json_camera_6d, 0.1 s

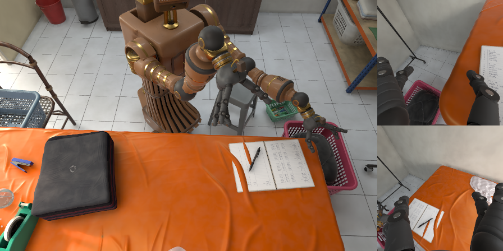R 174 -46 711, 46 89 3, -85 45 -29, 126, tips 0 -76 145, 23 103 129, 0 74 146, -23 103 129. L 642 83 1139, 49 87 -2, -87 49 2, 111, tips 0 66 145, 23 -100 131, 0 -63 147, -23 -103 129. Camera 1878, 0 -54 -84
{"right": {"position": [0.174, -0.046, 0.711], "rotation": [0.267, -0.109, -0.957, -0.846, 0.450, -0.287], "gripper": 0.126, "thumb": [0.000, -0.076, 0.145], "index": [0.023, 0.103, 0.129], "middle": [0.000, 0.074, 0.146], "ring": [-0.023, 0.103, 0.129]}, "left": {"position": [0.642, 0.083, 1.139], "rotation": [-0.024, -0.004, -1.000, -0.873, 0.486, 0.019], "gripper": 0.111, "thumb": [0.000, 0.066, 0.145], "index": [0.023, -0.100, 0.131], "middle": [0.000, -0.063, 0.147], "ring": [-0.023, -0.103, 0.129]}}

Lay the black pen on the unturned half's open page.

{"right": {"position": [0.174, -0.046, 0.711], "rotation": [0.267, -0.108, -0.957, -0.846, 0.450, -0.287], "gripper": 0.126, "thumb": [0.000, -0.076, 0.145], "index": [0.023, 0.102, 0.130], "middle": [0.000, 0.074, 0.146], "ring": [-0.023, 0.103, 0.129]}, "left": {"position": [0.643, 0.089, 1.148], "rotation": [-0.025, -0.003, -1.000, -0.873, 0.487, 0.021], "gripper": 0.112, "thumb": [0.000, 0.066, 0.145], "index": [0.023, -0.103, 0.129], "middle": [0.000, -0.064, 0.147], "ring": [-0.023, -0.103, 0.129]}}
